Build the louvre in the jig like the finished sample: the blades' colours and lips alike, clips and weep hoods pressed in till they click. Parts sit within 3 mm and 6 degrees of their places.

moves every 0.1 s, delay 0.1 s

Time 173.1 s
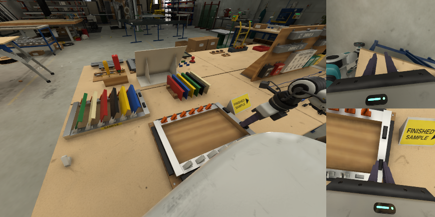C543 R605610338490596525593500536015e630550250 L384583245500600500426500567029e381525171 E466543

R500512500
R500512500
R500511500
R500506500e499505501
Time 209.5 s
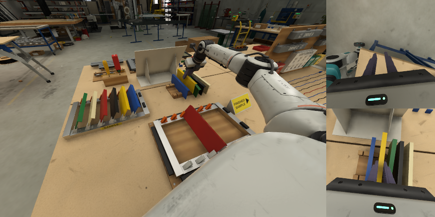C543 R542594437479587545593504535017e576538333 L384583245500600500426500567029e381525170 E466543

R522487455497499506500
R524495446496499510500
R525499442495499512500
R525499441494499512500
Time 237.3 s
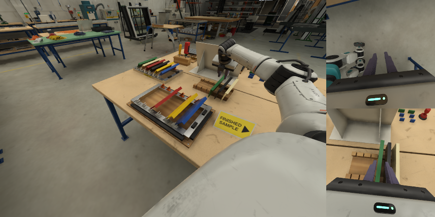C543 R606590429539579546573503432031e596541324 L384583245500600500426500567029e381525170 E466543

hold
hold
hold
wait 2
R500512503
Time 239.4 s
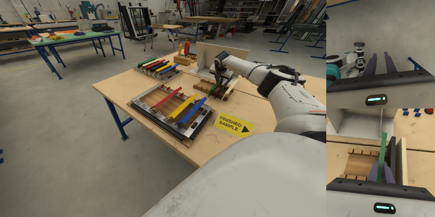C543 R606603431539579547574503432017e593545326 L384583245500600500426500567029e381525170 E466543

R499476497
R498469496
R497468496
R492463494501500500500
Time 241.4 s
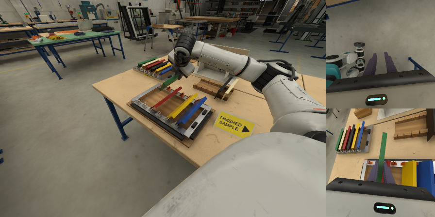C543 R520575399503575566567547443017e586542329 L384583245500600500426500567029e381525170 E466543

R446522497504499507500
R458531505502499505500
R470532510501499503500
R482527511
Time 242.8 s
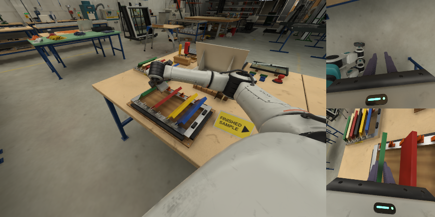C543 R492594401494571570563557447017e568551334 L384583245500600500426500567029e381525170 E466543

R498505503
R497505503
R496505502
R498504502500500500500
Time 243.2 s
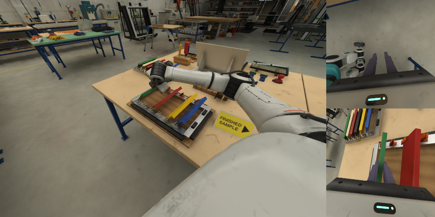C543 R490596402491572569562558448017e569552334 L384583245500600500426500567029e381525170 E466543

R499502503
R500501503
R499502502
R497504501501501499500
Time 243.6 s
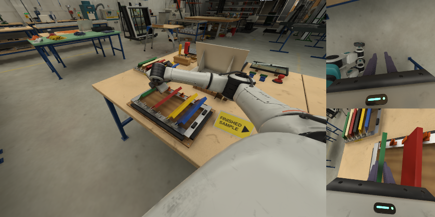C543 R490597403491572569562558448017e568553334 L384583245500600500426500567029e381525170 E466543

R495506502502501499500
R495508502502501499500
R495507502
R496506502
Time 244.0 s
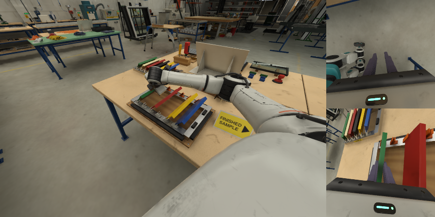C543 R488600404493571571562558448017e565554334 L384583245500600500426500567029e381525170 E466543

R498503501
hold
hold
R499501500500500500514
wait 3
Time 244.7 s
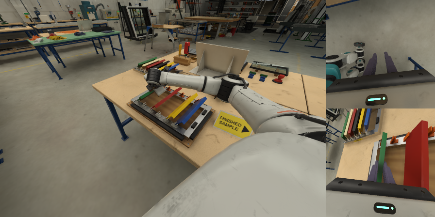C543 R487601405494570571562558448017e563555334 L384583245500600500426500567029e381525170 E466543

hold
hold
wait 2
R506490496
R512479491
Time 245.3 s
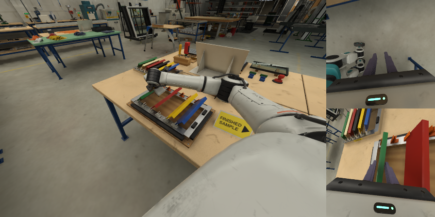C543 R487602405493570571562558448031e563555334 L384583245500600500426500567029e381525170 E466543

R519471488e519484500
R526470488499500499500
R541474493497500497500
R555480498496501495500
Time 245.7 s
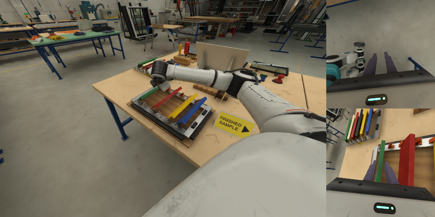C543 R495590400494570571563558448031e572549334 L384583245500600500426500567029e381525170 E466543

R563489504496501494500
R565496508495501493500
R566501510494501492500
R565501511494501493500
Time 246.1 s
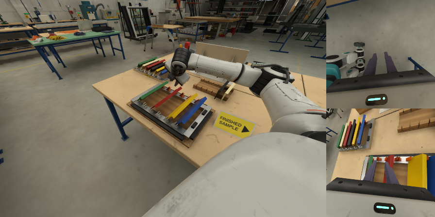C543 R521585401500575566567549444031e589545328 L384583245500600500426500567029e381525170 E466543

R565501511494500493500
R565501511494500493500
R565501510495501493500
R564501510495501493500
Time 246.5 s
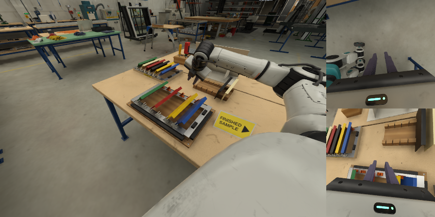C543 R550585406509580559571536440031e602541320 L384583245500600500426500567029e381525170 E466543

R565500510494501493500
R565500511494501493500
R564500511494500494500
R564500510494500494500
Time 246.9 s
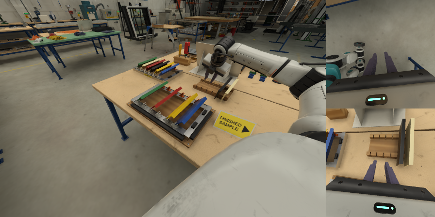C543 R578586411518584552574524437031e609539314 L384583245500600500426500567029e381525170 E466543

R565500510495500493500
R564501510495500493500
R562505510496501495500
R556511511497501496500
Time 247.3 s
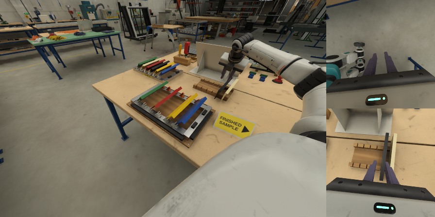C543 R607586415525586544575511435031e609539314 L384583245500600500426500567029e381525170 E466543

R537518508
R517521505500500498500
R505514502
R501505501
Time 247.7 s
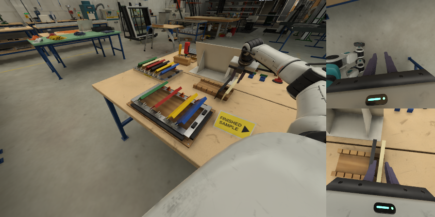C543 R624593418529587541575506434031e607540316 L384583245500600500426500567029e381525170 E466543

hold
hold
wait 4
R499500500
R499500501
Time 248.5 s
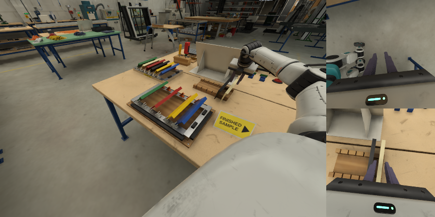C543 R624594419529586541575506434031e607541316 L384583245500600500426500567029e381525170 E466543

Re500497501
hold
hold
hold
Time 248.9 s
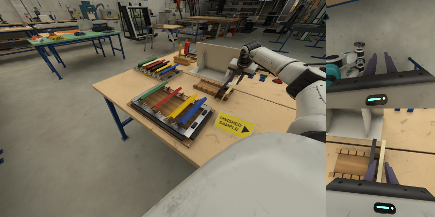C543 R624595419529586541575506434031e607540316 L384583245500600500426500567029e381525170 E466543

R499512499
R499524499
R500527499499500501500
R499523500
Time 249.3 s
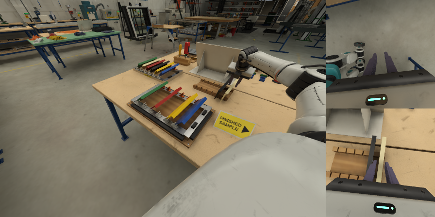C543 R624601419529586541575506434031e607541316 L384583245500600500426500567029e381525170 E466543

R499513500500500500500
hold
hold
R500500500500500500469
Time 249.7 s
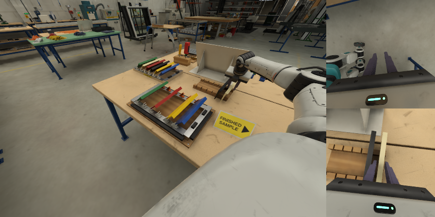C543 R624606419529587541575506434031e607542316 L384583245500600500426500567029e381525170 E466543

R500500500
hold
hold
hold
hold
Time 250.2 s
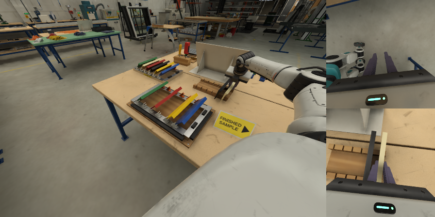C543 R624606419529587541575506434018e607542316 L384583245500600500426500567029e381525170 E466543

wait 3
R501488500
R502476499
R501470498
R500468498
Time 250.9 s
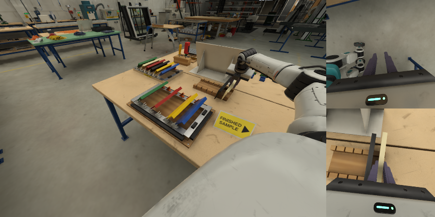C543 R624601418529587541575506434017e607541316 L384583245500600500426500567029e381525170 E466543

R497463498
R491460496501500501500
R474464491503500503500
R458471487504500504500
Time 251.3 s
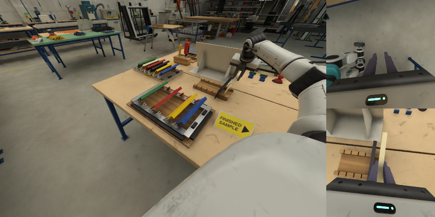C543 R622585417528587541575507435017e608539315 L384583245500600500426500567029e381525170 E466543

R447483484504500505500
R442494483504500507500
R441500482505500507500
R440501482505499507500
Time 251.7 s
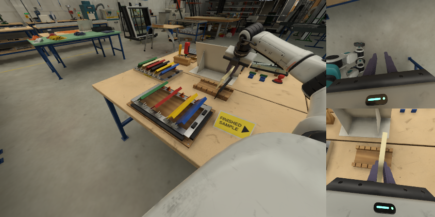C543 R601577411522585547574517435017e612537310 L384583245500600500426500567029e381525170 E466543

R440501482504499507500
R439501483504499507500
R439501483505499507500
R440500482505500507500
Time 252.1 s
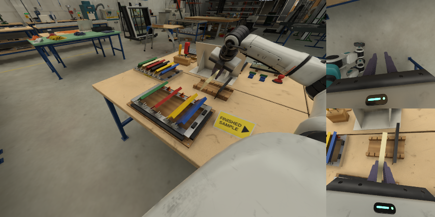C543 R575577403514583554573529438017e613537310 L384583245500600500426500567029e381525170 E466543

R441499482505500507500
R441499483505499507500e486501514 Le500501500
R441499483505499507500e483501517
R441498483505499507500e478503519
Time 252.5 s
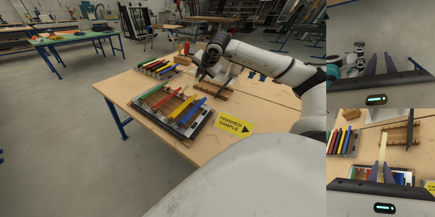C543 R550577395506579561569541440017e608539315 L384583245500600500426500567029e381525170 E466543

R441501483505499506500
R442504485505500506500
R444512491505500506500
R448522498504499505500
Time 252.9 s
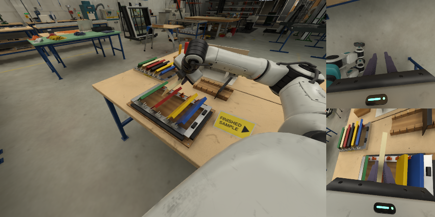C543 R524577388498574567565552444017e596541324 L384583245500600500426500567029e381525170 E466543

R459528506502499503500
R472529510501499502500e477510509
R483525510
R490518508
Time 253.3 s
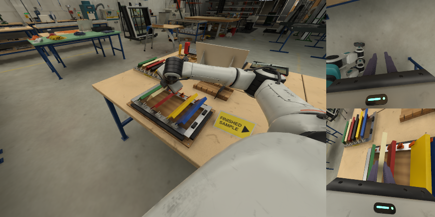C543 R505588389494571570563557447017e583547330 L384583245500600500426500567029e381525170 E466543

R495510504
hold
hold
R501499500
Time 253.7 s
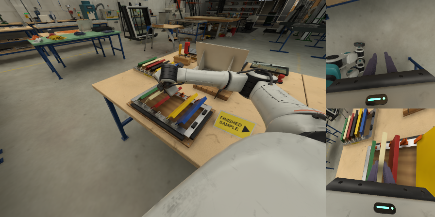C543 R502593391494571570563557447017e581549331 L384583245500600500426500567029e381525170 E466543

hold
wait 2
R500502502500499501500
R499505503499499502500
R498507503499499501500
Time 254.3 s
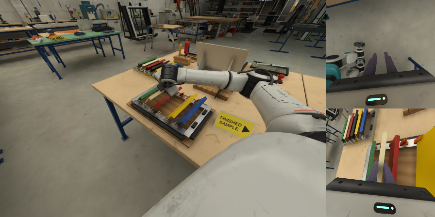C543 R503593392493571570563558447017e581549331 L384583245500600500426500567029e381525170 E466543

R497507503
R496505502
R497503502
R500502503
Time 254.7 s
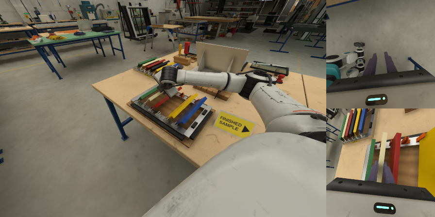C543 R501596393492572569563558447017e580550331 L384583245500600500426500567029e381525170 E466543

R501502503
R499503502501501500500
R498504502502501499500
R496506503502501499500
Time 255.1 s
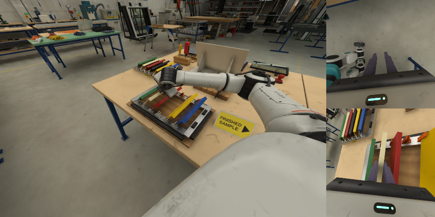C543 R501598394492572569562558447017e580550331 L384583245500600500426500567029e381525170 E466543

R495507503501501499500
R495507503501501499500
R496506503
R498503502
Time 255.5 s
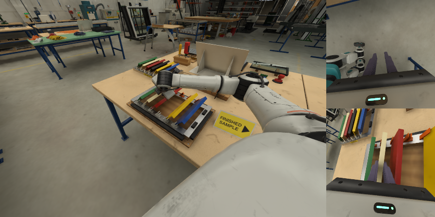C543 R499601395494571571563557447017e576552332 L384583245500600500426500567029e381525170 E466543

hold
hold
R499502500500500500514
hold
hold
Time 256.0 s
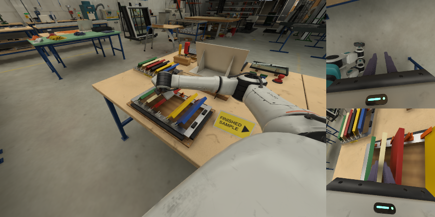C543 R499601396494571571562558447017e576553332 L384583245500600500426500567029e381525171 E466543

hold
hold
hold
hold
R505490496
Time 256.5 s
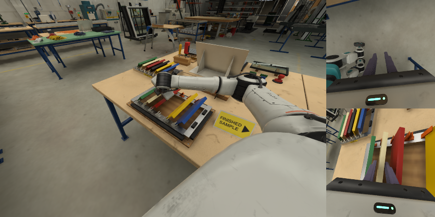C543 R498602396494571571562558447031e576553332 L384583245500600500426500567029e381525170 E466543

R511480491
R515473488
R517470486499500499500
R523463485498501498500e519482495
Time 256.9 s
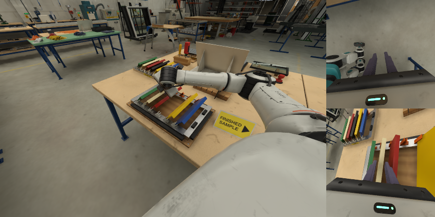C543 R503593391494571571563558448031e580550331 L384583245500600500426500567029e381525170 E466543

R532459485497501496500e522479493
R543464492496501495500e529482488
R551473502495501494500e530486485
R556485512495501493500e529489483
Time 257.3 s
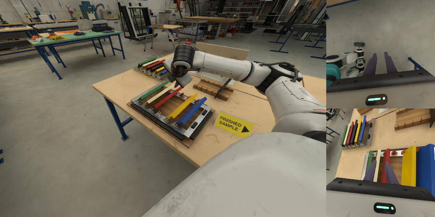C543 R519577387499574568565552445031e590543328 L384583245500600500426500567029e381526170 E466543

R557495518495501493500
R557499522495501494500
R557500522495501494500
R557501522495500494500
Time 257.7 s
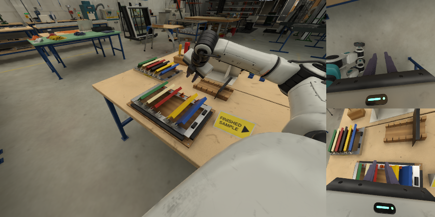C543 R544575395507578562569541440031e603539320 L384583245500600500426500567029e381525170 E466543

R557501522495500494500
R557500522495501494500
R556500523495501493500
R556500523495500493500
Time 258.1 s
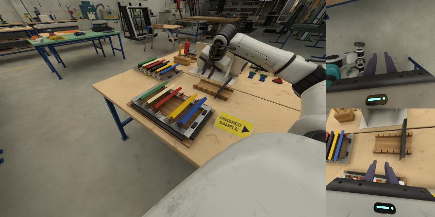C543 R569575405514582555572529437031e608538315 L384583245500600500426500567029e381525170 E466543

R556500522495500494500
R557500522495501494500
R556501522495501494500
R555505522496500494500
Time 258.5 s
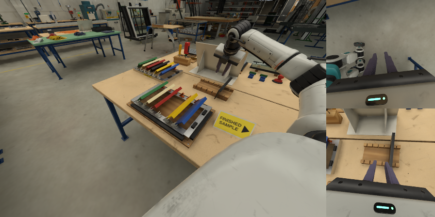C543 R594575415522585547574517435031e607538316 L384583245500600500426500567029e381526170 E466543

R552512522496500494500
R541526519497500495500e486501513
R526539514498500496500e490504508
R513537508
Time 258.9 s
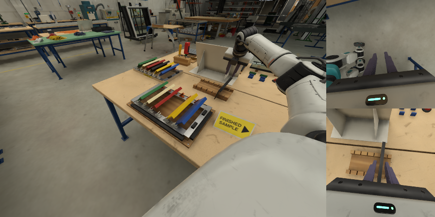C543 R614584423527587541575508434031e601538321 L384583245500600500426500567029e381526170 E466543

R504528504
R500515502
R499505501
hold
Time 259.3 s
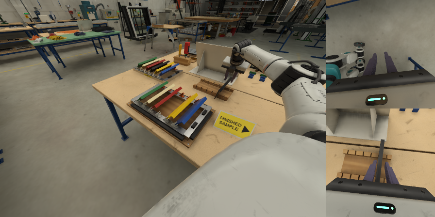C543 R616594425529586541575506434031e600541322 L384583245500600500426500567029e381525170 E466543

R499500500
hold
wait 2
R499513502
R499525503499500500500
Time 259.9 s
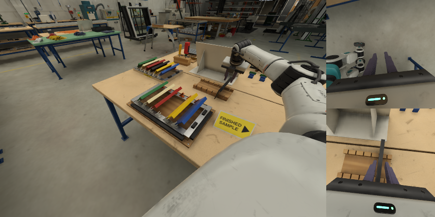C543 R616594425529586541575507434031e600541322 L384583245500600500426500567029e381525170 E466543

R498528503
R499523501
R499513500
hold
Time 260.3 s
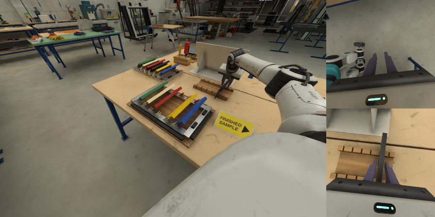C543 R615605426529587541575506434031e597544323 L384583245500600500426500567029e381525170 E466543

hold
R500500500500500500469
hold
hold
hold
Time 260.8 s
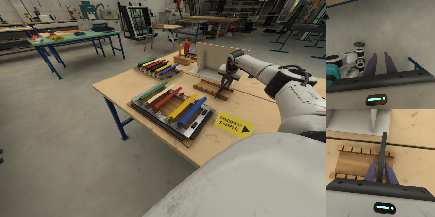C543 R615606426529587541575506434021e597544323 L384583245500600500426500567029e381525170 E466543

hold
hold
R501487499
R502474499
